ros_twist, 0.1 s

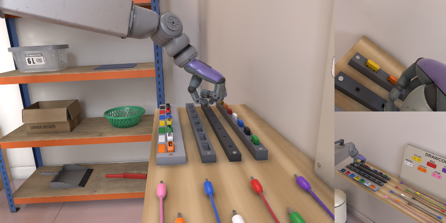R 693 445 24, -3 0 -100, 99 14 -3, 0, tips 18 38 104, 19 55 103, 7 35 83, -8 30 75, -18 32 67. Base. Camera 740 -242 212, -22 94 -28, 98 21 -5

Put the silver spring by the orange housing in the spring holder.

twist: {linear: {x: -0.006, y: 0.003, z: -0.041}, angular: {x: 0.00, y: 0.00, z: 0.00}}
gripper: {position: 0.000}
thumb: {thumb_x: 0.000, thumb_y: 0.000, thumb_z: 0.000}
index: {index_x: 0.000, index_y: 0.000, index_z: 0.000}
middle: {middle_x: 0.000, middle_y: 0.000, middle_z: 0.000}
ring: {ring_x: 0.000, ring_y: 0.000, ring_z: 0.000}
little: {little_x: 0.000, little_y: 0.000, little_z: 0.000}
cmd_vel: {linear: {x: 0.000, y: 0.000}, angular: {z: 0.00}}
